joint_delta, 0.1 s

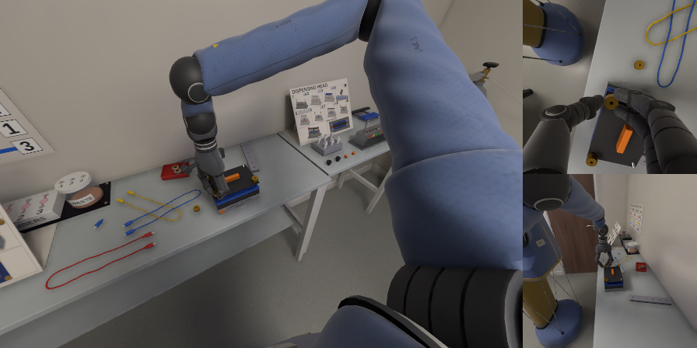R joints 117 29 -110 125 -72 16 165, 603 -73 120, 0 0 -100, 94 33 0, 14, tips 0 -20 176, 15 15 177, -15 18 178. Torso joints 619. Base. Camera 133 -38 593, 69 -29 -66, -39 -92 0

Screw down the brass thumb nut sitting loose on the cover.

R516496482501517507481505t500497500i500503500m500503500 B500500500
